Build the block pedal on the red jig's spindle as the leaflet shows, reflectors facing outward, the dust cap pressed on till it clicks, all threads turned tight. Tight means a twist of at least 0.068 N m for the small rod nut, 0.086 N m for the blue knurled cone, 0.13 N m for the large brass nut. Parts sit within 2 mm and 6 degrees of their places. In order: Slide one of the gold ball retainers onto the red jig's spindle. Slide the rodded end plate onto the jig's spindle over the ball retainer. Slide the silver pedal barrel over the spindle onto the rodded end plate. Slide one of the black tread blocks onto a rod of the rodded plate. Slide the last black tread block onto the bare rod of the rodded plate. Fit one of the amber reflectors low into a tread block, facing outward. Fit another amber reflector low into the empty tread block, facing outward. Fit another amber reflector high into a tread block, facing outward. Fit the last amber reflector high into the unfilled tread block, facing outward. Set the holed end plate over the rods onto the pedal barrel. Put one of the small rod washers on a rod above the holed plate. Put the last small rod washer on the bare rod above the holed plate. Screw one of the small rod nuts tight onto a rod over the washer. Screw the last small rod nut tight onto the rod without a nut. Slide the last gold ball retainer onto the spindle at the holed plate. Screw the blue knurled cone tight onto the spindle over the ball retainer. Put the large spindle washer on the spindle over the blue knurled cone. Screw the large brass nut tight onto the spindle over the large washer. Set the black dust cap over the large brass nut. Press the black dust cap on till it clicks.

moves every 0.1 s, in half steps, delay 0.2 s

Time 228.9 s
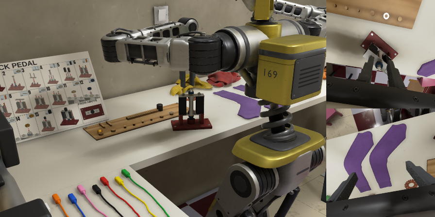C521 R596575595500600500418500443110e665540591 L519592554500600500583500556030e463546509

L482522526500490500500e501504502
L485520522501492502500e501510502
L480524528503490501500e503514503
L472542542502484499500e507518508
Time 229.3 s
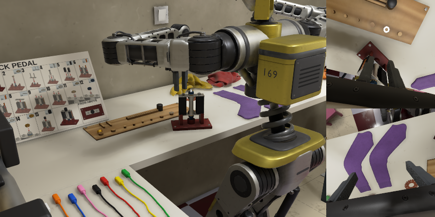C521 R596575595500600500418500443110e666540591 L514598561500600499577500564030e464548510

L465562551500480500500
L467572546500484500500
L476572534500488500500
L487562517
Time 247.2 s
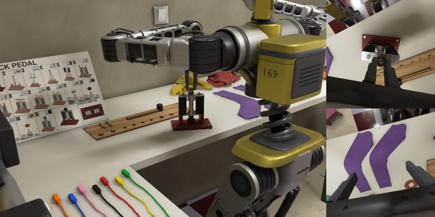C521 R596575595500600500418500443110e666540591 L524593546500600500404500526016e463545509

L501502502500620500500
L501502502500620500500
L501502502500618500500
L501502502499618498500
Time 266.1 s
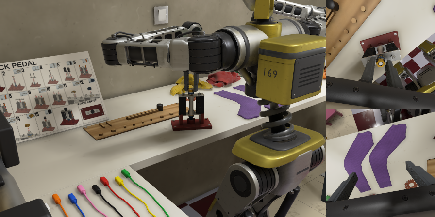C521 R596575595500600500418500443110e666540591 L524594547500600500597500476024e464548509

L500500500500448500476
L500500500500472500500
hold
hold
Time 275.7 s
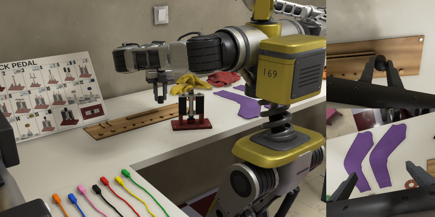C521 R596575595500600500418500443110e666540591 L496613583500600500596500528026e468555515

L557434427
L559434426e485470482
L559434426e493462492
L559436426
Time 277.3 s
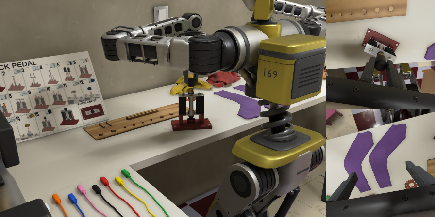C521 R596575595500600500418500443110e666540591 L524587547500600500596500528026e464544509

L500530500
L500524500
L500518500
L500510500
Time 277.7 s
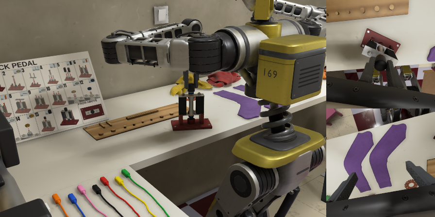C521 R596575595500600500418500443110e666540591 L524593547500600500596500528026e463548509

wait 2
L500500500
L500496500
L499496498
hold
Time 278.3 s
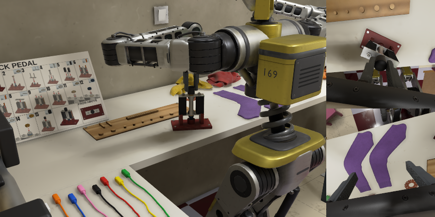C521 R596575595500600500418500443110e666540591 L524594547500600500596500528026e463548509

L500500500
L500504500
L500506500
L500506500
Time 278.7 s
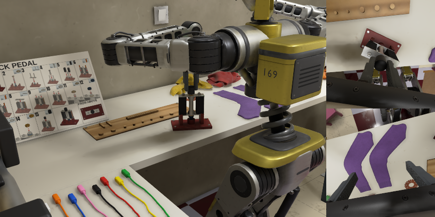C521 R596575595500600500418500443110e666540591 L524594547500600500596500528026e463548509

hold
hold
hold
L500508500
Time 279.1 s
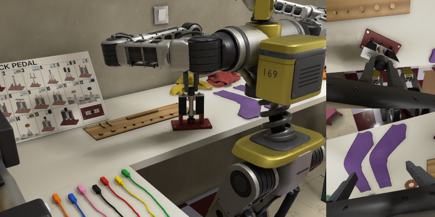C521 R596575595500600500418500443110e666540591 L524595547500600500596500528026e463549509

L500514500
L500520500
L499526498
L499526498
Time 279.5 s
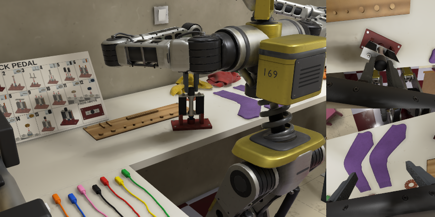C521 R596575595500600500418500443110e666540591 L524595547500600501596500528026e463549509

hold
L499520498
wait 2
L499514498
L499508498
L499502498
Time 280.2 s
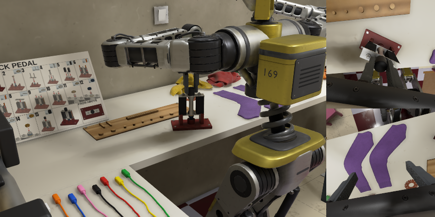C521 R596575595500600500418500443110e666540591 L524596547500600501596500528026e463549509

L499496498
hold
hold
hold
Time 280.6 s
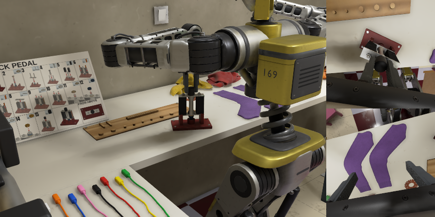C521 R596575595500600500418500443110e666540591 L524596547500600500596500528026e463549509

L500490500
L500486500
L500498500
L500514500500500500510
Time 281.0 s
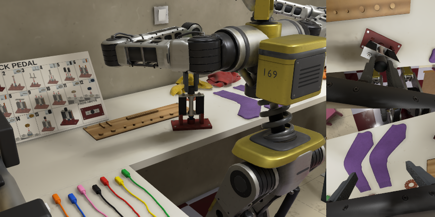C521 R596575595500600500418500443110e665540591 L524594547500600500596500528026e463548509

L500514500
hold
hold
L500498500
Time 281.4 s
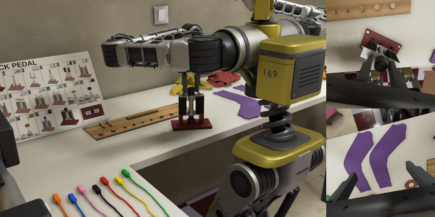C521 R596575595500600500418500443110e665540591 L524596547500600500596500528036e463549509

L500488500
L501476502
L501472502
L501474502
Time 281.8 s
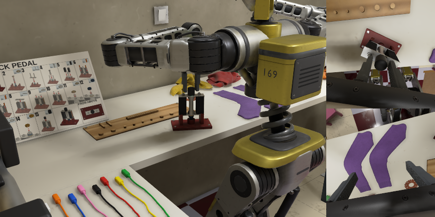C521 R596575595500600500418500443110e666540591 L524593547500600500596500528036e463548509

L500484500
hold
hold
L500502500500500500464
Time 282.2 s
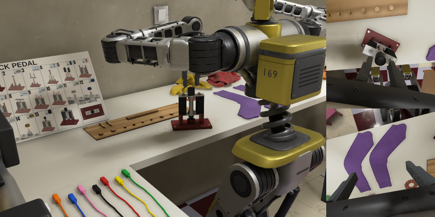C521 R596575595500600500418500443110e666540591 L524589547500600500596500528036e464546509

hold
hold
hold
hold
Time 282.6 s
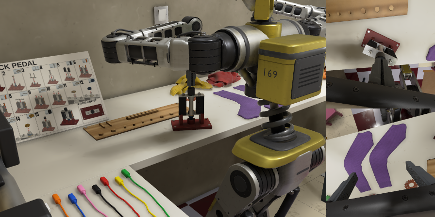C521 R596575595500600500418500443110e666540591 L524590547500600500596500528000e464546509

L500508500
L500514500
L500518500
L498522501
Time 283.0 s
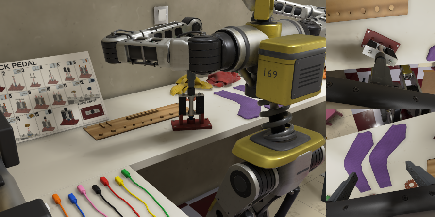C521 R596575595500600500418500443110e666540591 L524591547500600500596500528000e464547509

L498528501
L498534501
hold
L498534501
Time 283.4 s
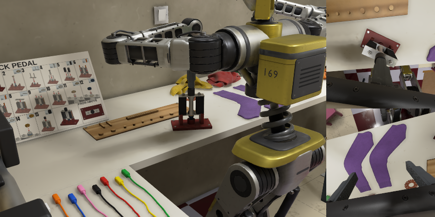C521 R596575595500600500418500443110e666540591 L524591547500600501596500528000e464547509

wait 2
L498522501e499506498
L498510501e497496497
L498500501
L498490501500500500536
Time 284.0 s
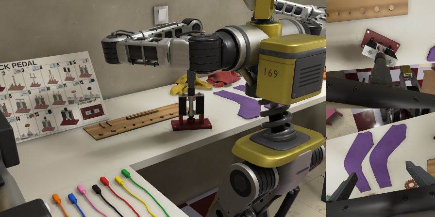C521 R596575595500600500418500443110e666539591 L524591547500600500596500528000e464546509

L500488500
hold
hold
L500502500
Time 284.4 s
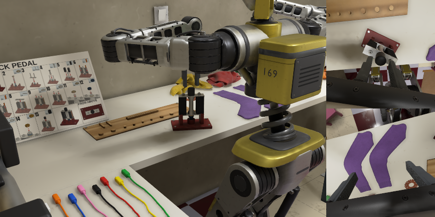C521 R596575595500600500418500443110e666539591 L524589547500600500596500528036e464545509

L500514500
L499524498
L499526498
L500522500
L500514500
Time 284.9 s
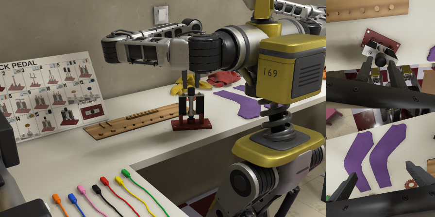C521 R596575595500600500418500443110e666539591 L524593547500600500596500528036e463547509

hold
hold
L500500500500500500464
hold
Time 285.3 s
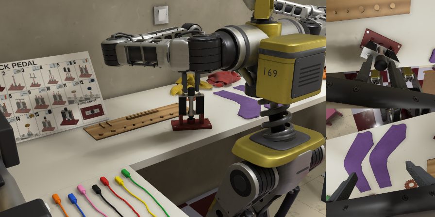C521 R596575595500600500418500443110e666539591 L524595547500600500596500528036e463548509

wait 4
L498498501
L498496501
hold
hold
L498498501
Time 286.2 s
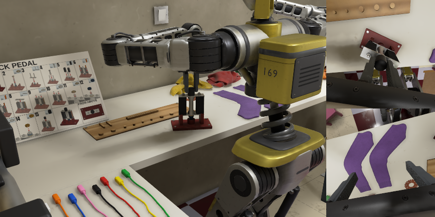C521 R596575595500600500418500443110e666539591 L524595547500600500596500528026e463548509

L498500501
hold
hold
L498500501500500500510
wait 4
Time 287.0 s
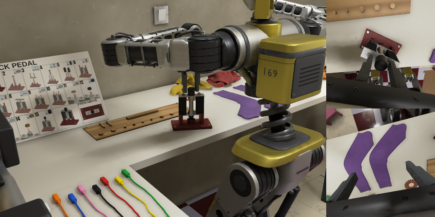C521 R596575595500600500418500443110e666539591 L524595547500600500596500528036e463548509

hold
L500482500
L502466499
L502468499
L502476499
L502468495
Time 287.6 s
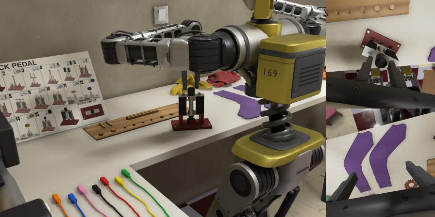C521 R596575595500600500418500443110e666539591 L524591547500600500596500528036e463546509

L506454492500500500524
L509452488
L509458488e502460499
L506466492e503458497
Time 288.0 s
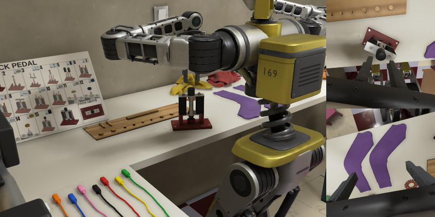C521 R596575595500600500418500443110e666539591 L525582545500600500596500528053e464541510

L504472492e502464495
L507462491e503466497
L509454488
L507476491
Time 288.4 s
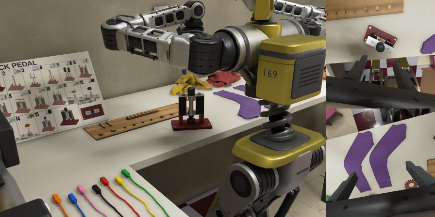C521 R596575595500600500418500443110e666540591 L526576543500600500596500528060e464534509

L502506495
L501512497
hold
hold
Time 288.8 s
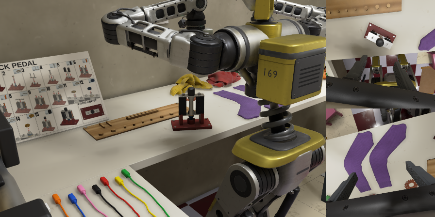C521 R596575595500600500418500443110e666540591 L528571542500600500596500528060e465531509

hold
hold
hold
hold
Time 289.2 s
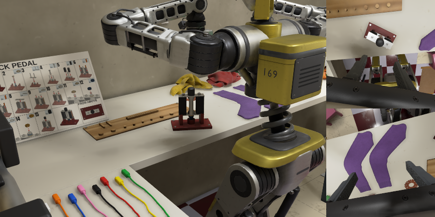C521 R596575595500600500418500443110e666540591 L528571541500600500596500528060e465531509

hold
hold
hold
hold
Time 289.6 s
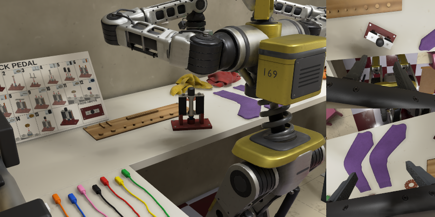C521 R596575595500600500418500443110e666540591 L528571541500600500596500528060e465531509

done
